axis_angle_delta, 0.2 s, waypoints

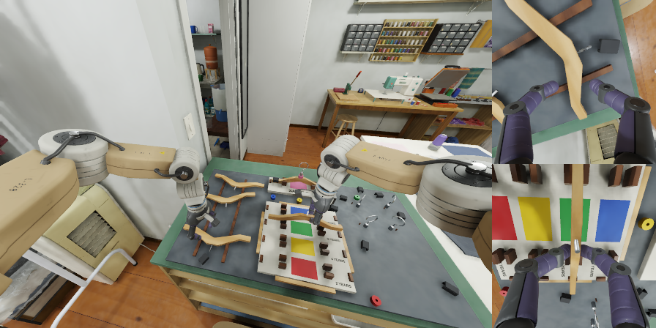R 495 -155 114, 2 2 -100, 100 -1 2, 5, tips 0 -9 145, 0 12 146. L 384 227 85, 0 0 -100, -92 40 0, 41, tips 0 29 146, 0 -28 146. Base. Head 11 38. Camera 102 18 651, 77 15 -63, 19 -98 0

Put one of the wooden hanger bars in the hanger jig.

right position: 0.0 0.0 -1.5; rotation: 0.65 -0.63 0.42 0.2; gripper: 0.0; thumb: 0.0 3.0 -1.9; index: 0.0 -4.4 -3.4
left position: 0.0 -0.1 0.0; gripper: 4.1; thumb: 0.0 0.0 0.0; index: 0.0 -0.1 0.0
base: 0.0 0.0 0.0
